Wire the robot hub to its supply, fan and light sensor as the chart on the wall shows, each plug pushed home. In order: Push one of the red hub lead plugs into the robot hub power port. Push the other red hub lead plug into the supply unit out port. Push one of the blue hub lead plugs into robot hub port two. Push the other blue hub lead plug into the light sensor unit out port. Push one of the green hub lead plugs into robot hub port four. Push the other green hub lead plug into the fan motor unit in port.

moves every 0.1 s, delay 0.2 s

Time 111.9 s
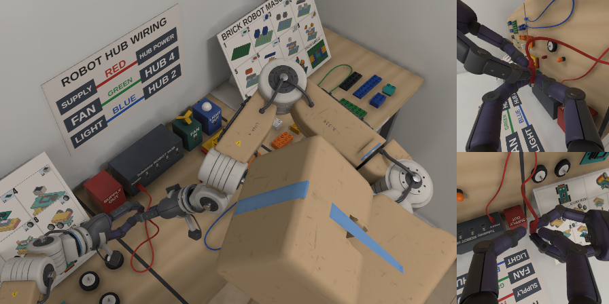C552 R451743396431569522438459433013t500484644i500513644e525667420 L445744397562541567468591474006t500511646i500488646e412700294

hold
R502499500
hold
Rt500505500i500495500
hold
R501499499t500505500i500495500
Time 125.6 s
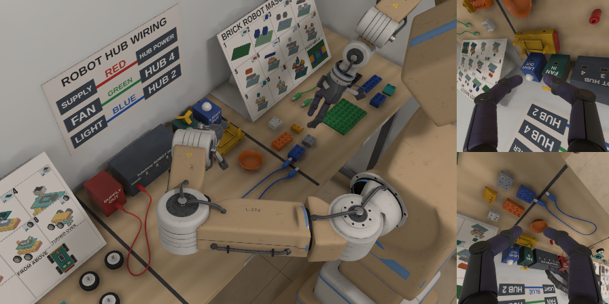C552 R556746475463593494487488402031t500476646i500523647e621656509 L489749463508570571420547463030t500524646i500477647e481686359

hold
hold
hold
hold
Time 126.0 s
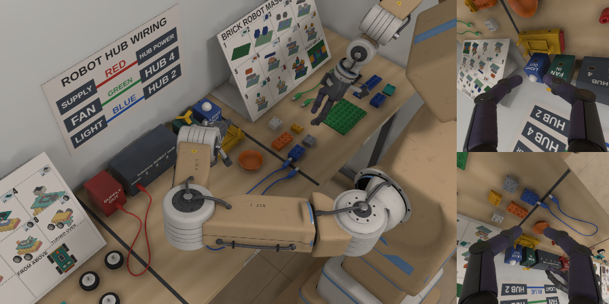C552 R557746475463593494487488402031t500476646i500523647e622656509 L489749464509570571420548463030t500524646i500477647e481686360

hold
R501499499500499500500 L501499500500500501500t500499500i500501500
R501501497500493502500 L501503502499499504500t500498499i500503499
R500505494500485503500 L502509505497498508500t500495499i500508498
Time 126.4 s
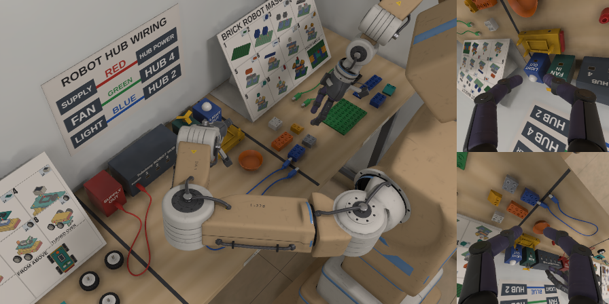C552 R557746475463593494487488402031t500476646i500523647e622656509 L489750464509570571420547463030t500524646i500477647e481686360

R500508492500477505500 L502515508495496512500t500499500i500502500
R499509490500472507500 L501519510494495515500t500496499i500506498
R499510489500470509500 L502520511493495516500t500500501i500500501
R499511488501469510500e506519511 L501521511492495517500t500496499i500506499
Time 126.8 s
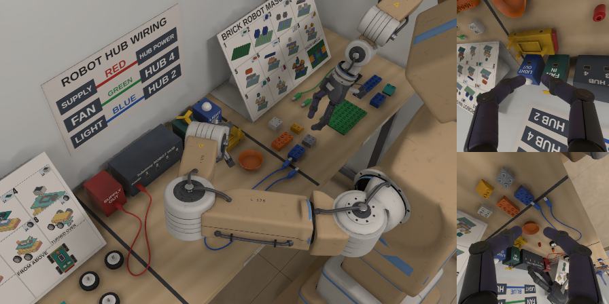C552 R556749472461590482518489402031t500476646i500523647e624662513 L489756467494574567416532457022t500521645i500482646e482687368

R499511489501467513500e507519510 L501521511491494518500t500501501i500500501
R499509490501468514500 L501522510490494518500i500497501
R500507492501478510500 L500522510493496513500
R500504494 L498521509
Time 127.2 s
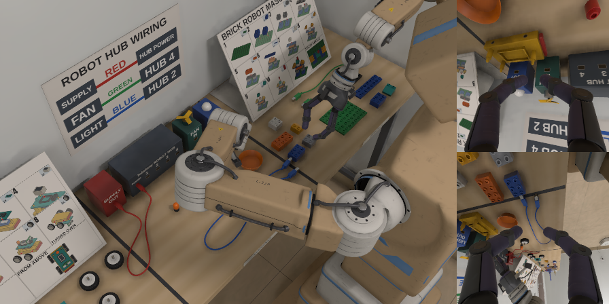C552 R555754467458584465561497421031t500476646i500523647e626669517 L488766471471577556415505448019t500519646i500484646e487689386

L496520507
L496517505e505510508
L498512504
L499507503
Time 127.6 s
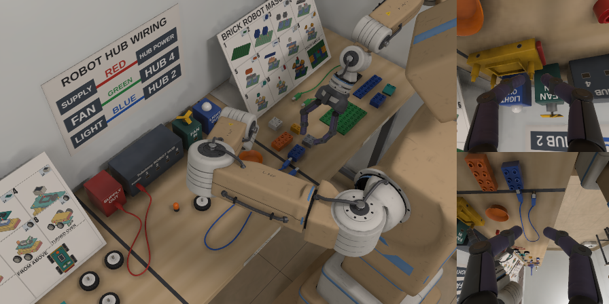C552 R554755465458583462567500426031t500476646i500523647e626671518 L486775475466577553415500447023t500520646i500481646e490694392

L500504501
hold
hold
hold
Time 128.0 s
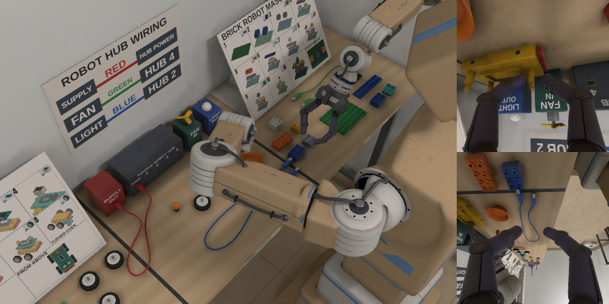C552 R554755465458583462567500425031t500476646i500523647e626671518 L486777476466577554415500447023t500520646i500480646e491695393

hold
hold
R501499499
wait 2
L501499501t500495500i500505500
L502499502
Lt500495500
Lt500495500i500499500
R500499499 Lt500495500
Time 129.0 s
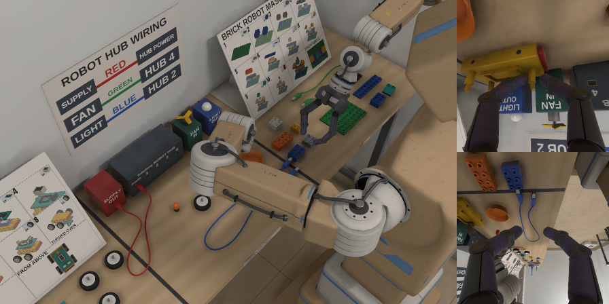C552 R554755465458583462567500425031t500476646i500523647e626671518 L486777477466577554415500447016t500516646i500483647e491695393

Lt500495500
Lt500498499i500504499
Lt500495497i500512496
Lt500495497i500513496
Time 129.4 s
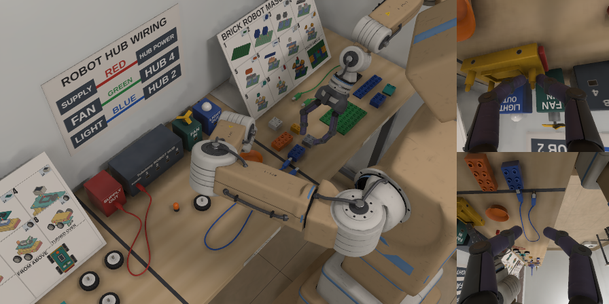C552 R554755465458583462567500425031t500476646i500523647e626671518 L486777477466577554415500447012t500512646i500483647e491695393

Lt500496498i500510497
Lt500495498i500510497
Lt500497499i500505498
Lt500496499i500506498
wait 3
L502498499
L504498499500499500500
L507498499
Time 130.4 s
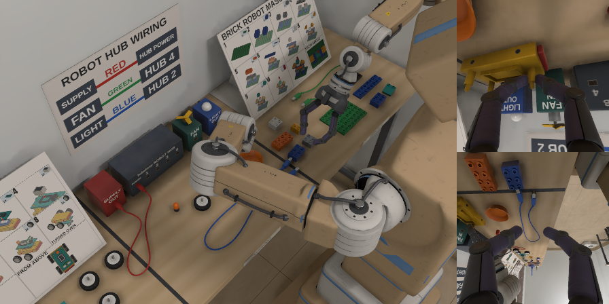C552 R554755465458583462567500425031t500476646i500523647e626671518 L486777477466577554415500447006t500510645i500487646e491695393

L508498498500498500500
L507498498
L507498498500498500500
L507498498
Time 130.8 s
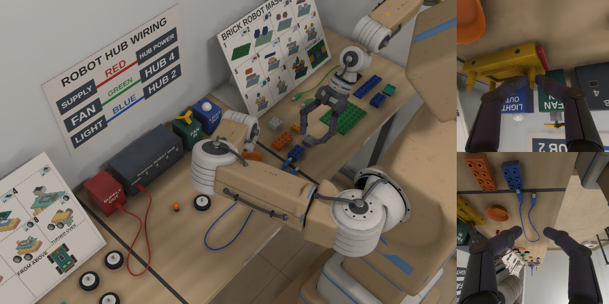C552 R554755465458583462567500425031t500476646i500523647e626671518 L489777476465577553416500445006t500510645i500487646e492695395

L507499498500498500500
L507499498
L507498498500499500500
L507498498500498500500
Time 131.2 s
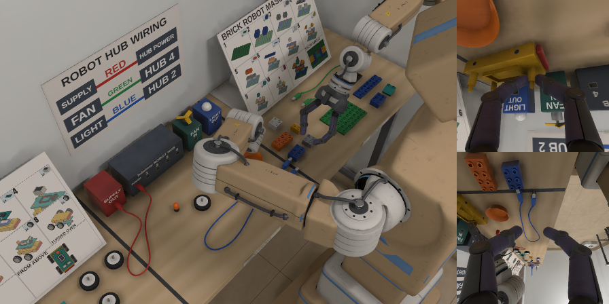C552 R554755465458583462567500425031t500476646i500523647e626671518 L491777476464577552418500443006t500510645i500487646e493696396

L507498499
L507499498500498500500
L507498498
L507498498500498501500
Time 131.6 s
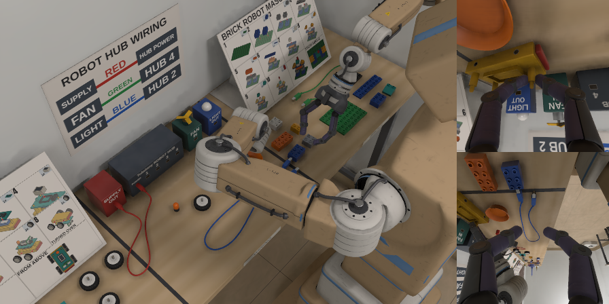C552 R554755465458583462567500425031t500476646i500523647e626671518 L494777475463577551419500441006t500510645i500487646e494697397

L507498499
L507498499500498500500
L505498498
hold
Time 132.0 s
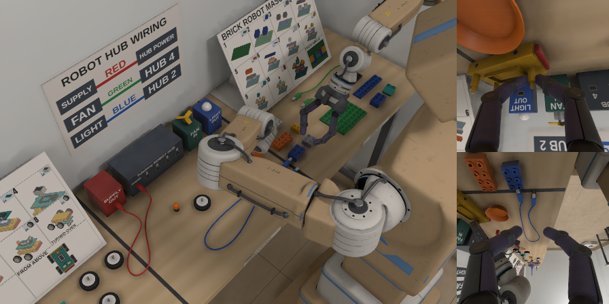C552 R554755465458583462567500425031t500476646i500523647e626671518 L496777475461577550421500439006t500510645i500487646e495697399

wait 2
Lt500498499i500504499
Lt500501500i500501500
Lt500502500i500498500
Lt500504500i500496500
L501499499t500512500i500490500
hold
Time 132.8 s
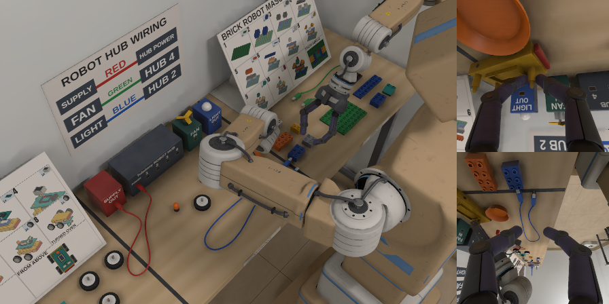C552 R554755465458583462567500425031t500476646i500523647e626671518 L497777475461577550421500439012t500513645i500485646e495697399

Li500494500
hold
hold
L501498499
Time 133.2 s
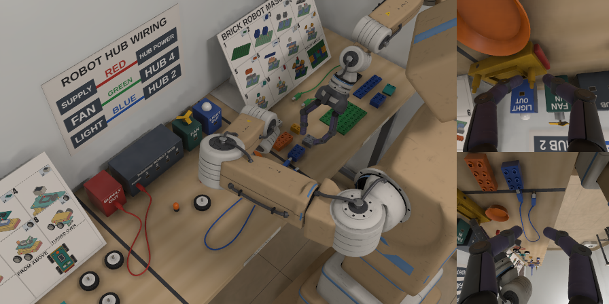C552 R554755465458583462567500425031t500476646i500523647e626671518 L497777475461577550421500439029t500523645i500477646e495697399

L502494498
L504488496
R501499499 L506481492
L508474488e497485498
R501501498 L508471483499505495500e488480483
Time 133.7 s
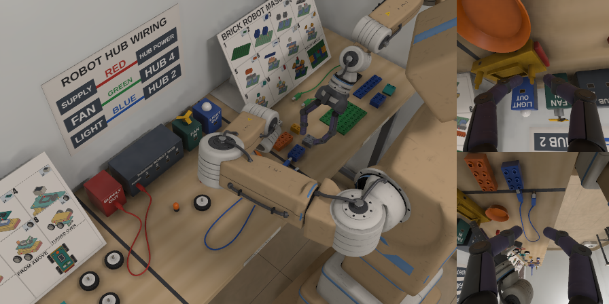C552 R554755465458583462567500425031t500476646i500523647e626671518 L498773473461577550421500439029t500523645i500477646e495695398

R500503498 L509469479499514486500e475479456
R498505497500500501500 L510468474499522480500
R498505496 L511466471500526477500
R499506497 L511465471501527476500
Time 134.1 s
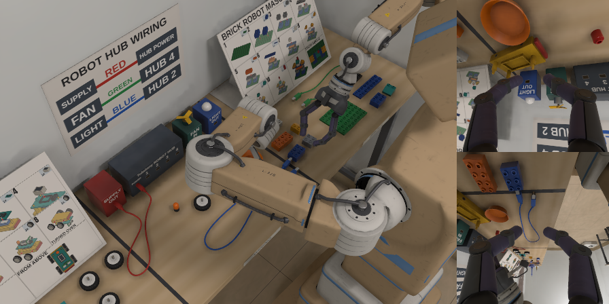C552 R554757465458582462567500425031t500476646i500523647e625673518 L502762465482582554413512453029t500523645i500477646e486687383

R499506498 L512466471502527475500
R499506498 L512467472504526476500
R499506498 L512467472505526476500
R499508497 L511469473505526475500
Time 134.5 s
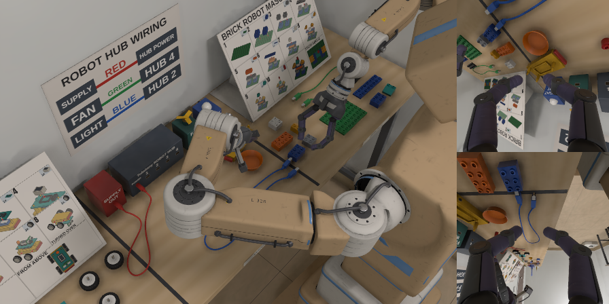C552 R553760464458582462567500426031t500476646i500523647e624675517 L508746451536577552412547491030t500523645i500477646e481685361

R499510497 L511470475506525475500
R497515496 L510473478506520480500
R495521494 L510478482503511489500
R495524493 L509483487
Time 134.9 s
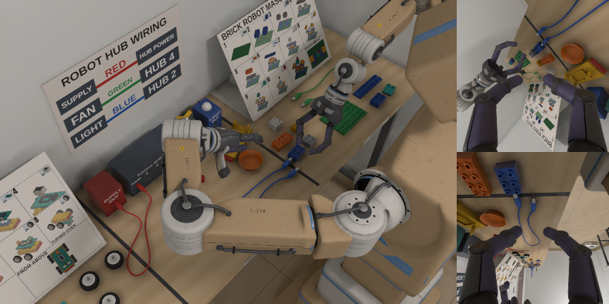C552 R551765462458582462567500426031t500476646i500523647e621679517 L512736442569559542430569518030t500523645i500477646e481685357

R496522494 L507488491
R497516496 L504492495
hold
hold
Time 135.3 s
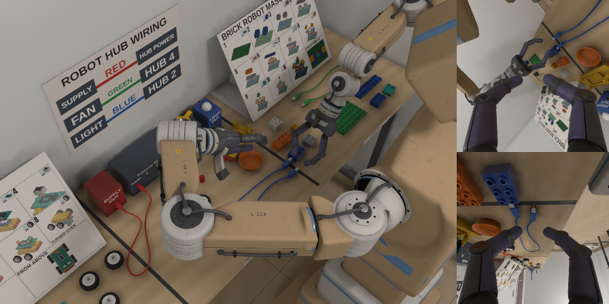C552 R549775460458582462567500426031t500476646i500523647e617686515 L515731438572557540433571521030t500523645i500477646e482684354

hold
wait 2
L502499500
L503499501
hold
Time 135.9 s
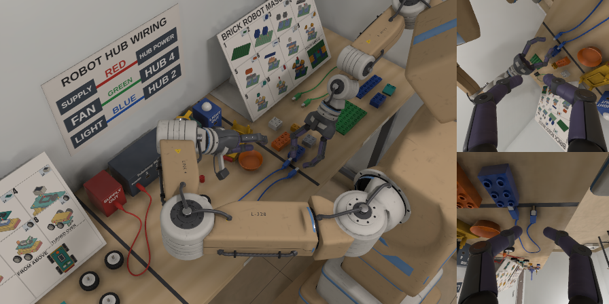C552 R549774460457582462567500426031t500476646i500523647e617687515 L515731438572557540433571521030t500523645i500477646e482684354

L502498500
hold
hold
R500502498t500504500i500496500
R498506495
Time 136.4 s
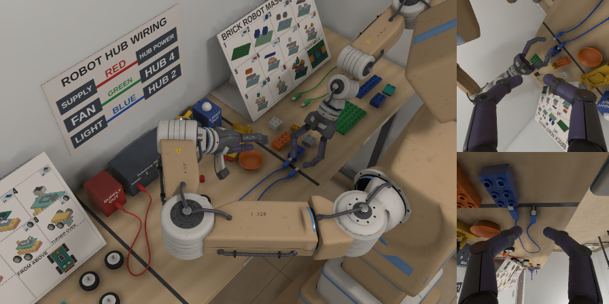C552 R549774460457582462567500425031t500476646i500523647e617687515 L515731438572557539433571521030t500523645i500477646e482684354

R497509494t500499500i500499500e490506493
R497511495500500500500t500505498i500491497
R498513497t500499500i500499500
R500514498t500506499i500492498
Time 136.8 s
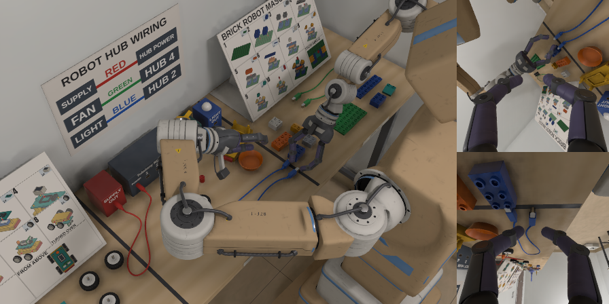C552 R547779458458582462567500426021t500480645i500518645e614689513 L515731438572557540433571521030t500523645i500477646e482684354

R500512499t500509497i500487495
R500510499t500513496i500482493
R501505500500500500500t500497502i500506502
Rt500493503i500511504
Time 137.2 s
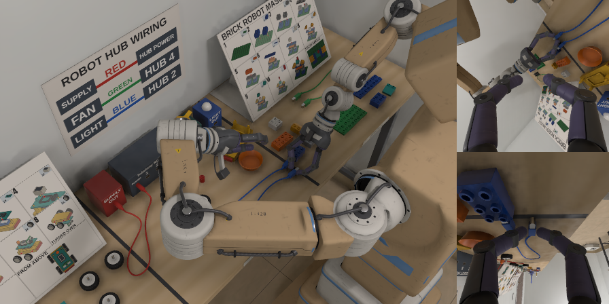C552 R546784457458582462567500426007t500486643i500510643e613693512 L515731438572557540433571521030t500523645i500477646e482684354

R502502500t500492503i500512504
Rt500496501i500506502
Rt500498501i500501501
Rt500504500i500495500
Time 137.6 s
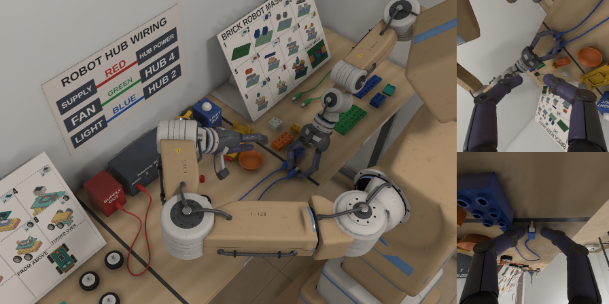C552 R546785457458582462567500426023t500480646i500520647e613694512 L515731438572557540433571521030t500523645i500477646e482684354

hold
Rt500505500i500494500
Rt500505500i500494500
Rt500505500i500495500
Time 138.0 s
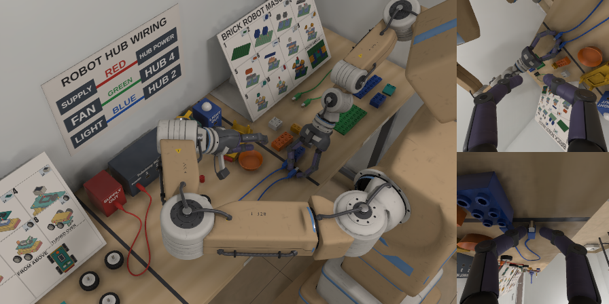C552 R546785457458582462567500426016t500484646i500516647e613694512 L515731438572557540433571521030t500523645i500477646e482684354

Rt500505500i500494500
Rt500501499i500498499
Rt500509496i500486494
Rt500518491i500473485
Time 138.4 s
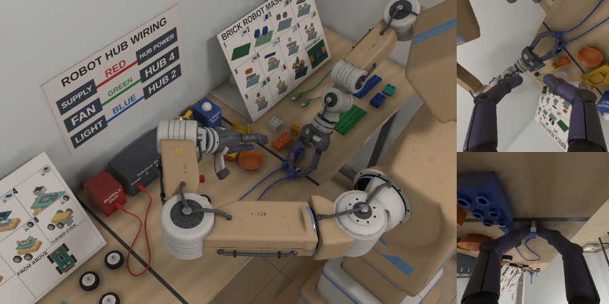C552 R547784457458582462567500426009t500487646i500513647e613694512 L515731438572557540433571521030t500523645i500477646e482684354

Rt500520490i500471484
Rt500513494i500481491
Rt500510496i500484493
hold
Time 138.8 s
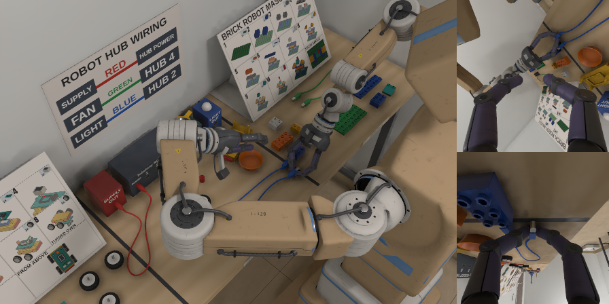C552 R547785457458582462567500426006t500488645i500511646e613694512 L515731438572557540433571521030t500523645i500477646e482684354

hold
hold
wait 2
R501485500 L503499501t500501501i500499501
R501469500 L504498502
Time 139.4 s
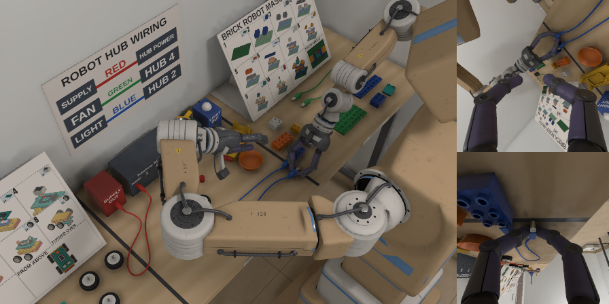C552 R547785457458582462567500426007t500488646i500511646e613694512 L515731438572557540433571521030t500523645i500477646e482684354

R501454500t500512494i500482491 L505497504
R501449500500499501500e506464502 L506497505
R501451501503493508500t500515493i500479489e511466504 L509497508e499498508
R500457502507487515500t500517492i500475487 L511496511
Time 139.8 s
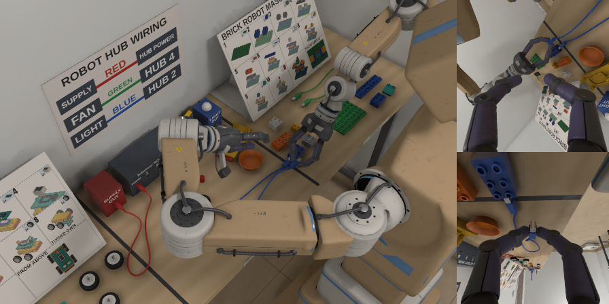C552 R546766458457582462568502427006t500488645i500511646e615682513 L516730440572557539433571521032t500524646i500476647e481684355

R500464503510483520500t500519490i500472484 L513495515
R500469503512481523500t500521489i500469482 L514496517
R500472504513482525500t500523487i500466479 L514495517
R499472504514483525500 L515496517
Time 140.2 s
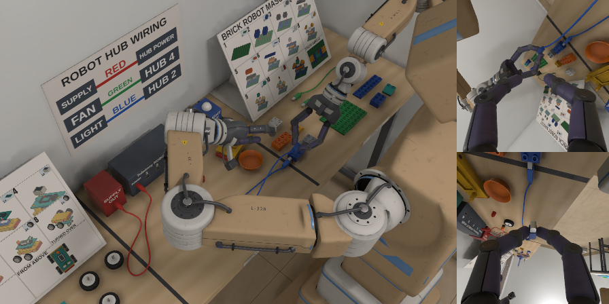C552 R546751459443573462578534448006t500489645i500511646e623674517 L521729446572557539433571521032t500524646i500476647e482684360

R500474503516483525500 L516497516
R500477502516485524500e516502507 L517500515
R500483501511490516500e512499505 L519505513500500499500
R500488501 L520509510
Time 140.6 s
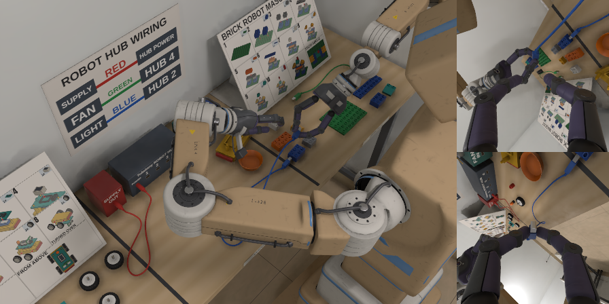C552 R545742460430561463571565473005t500489645i500511646e631673520 L527729452572557539433571521032t500524646i500476647e482684366

Rt500520489i500469481 L517510507
R501497499t500514493i500477488 L514508505
Rt500509496i500484493 L509505502
hold
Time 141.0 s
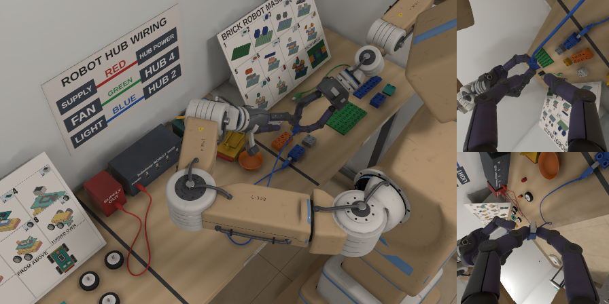C552 R544739461428559463568570479006t500488645i500511646e632672520 L534733456573556539434572521032t500524646i500476647e482688370

Rt500510496
hold
hold
hold
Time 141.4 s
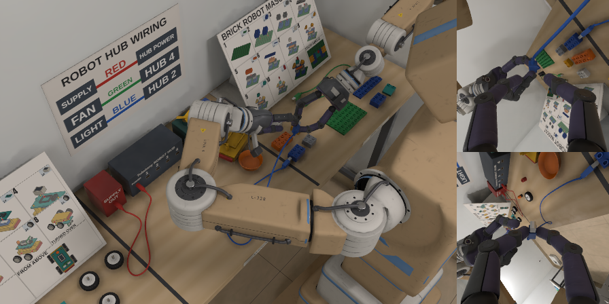C552 R544739461428559463568570478007t500488645i500511646e632672520 L534734456573556539434572521032t500524646i500476647e482689370

hold
L500499499
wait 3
L505501500501500500500t500497499i500505499
L508504501501501499500t500492498i500511497
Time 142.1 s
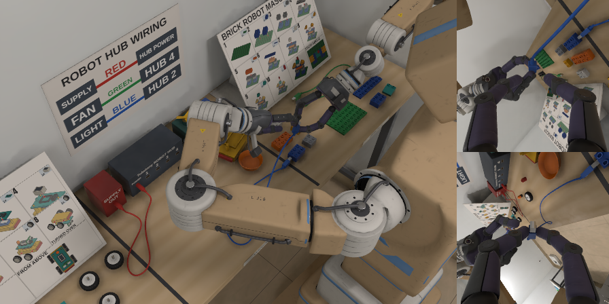C552 R544739461428559463568570478007t500488645i500511646e632672520 L534734456573556539433572521032t500524646i500476647e482689370

L510507502501502499500t500496499i500505499
L511508502501502499500t500493498i500510497
L511507501t500502501i500496501
L510506500
